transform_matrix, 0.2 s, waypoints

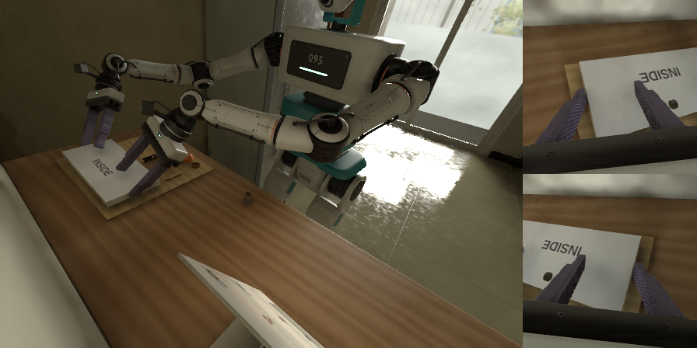R 679 -364 54, 53 43 -74, 28 -90 -33, 78. L 655 -134 51, 61 -28 -74, -5 -95 32, 78. Base. Camera 773 419 438, -61 -55 -57, -72 68 11
right matrix: 0.805 0.276 0.526 0.679 0.031 -0.904 0.426 -0.364 0.593 -0.326 -0.736 0.054; gripper: 0.078
left matrix: 0.789 -0.053 0.612 0.655 0.158 -0.946 -0.285 -0.134 0.594 0.321 -0.738 0.051; gripper: 0.078
base: 0.000 0.000 0.000

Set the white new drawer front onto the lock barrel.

right matrix: 0.804 0.297 0.515 0.678 0.033 -0.887 0.460 -0.352 0.593 -0.353 -0.724 0.056; gripper: 0.075
left matrix: 0.790 -0.072 0.609 0.652 0.164 -0.932 -0.324 -0.147 0.591 0.356 -0.724 0.055; gripper: 0.073
